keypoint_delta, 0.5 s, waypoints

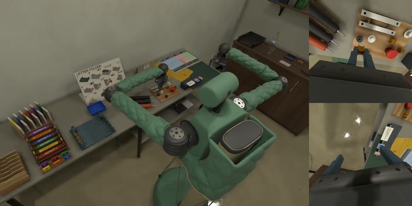R 617 944 1335, 0 100 0, -92 0 38, 110. L 155 1136 1278, 0 100 0, 78 0 62, 18. Base. Camera 2052, 7 72 69, 100 -9 0

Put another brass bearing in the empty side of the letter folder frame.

R500500500 L360487352486500488514499510 B500500500
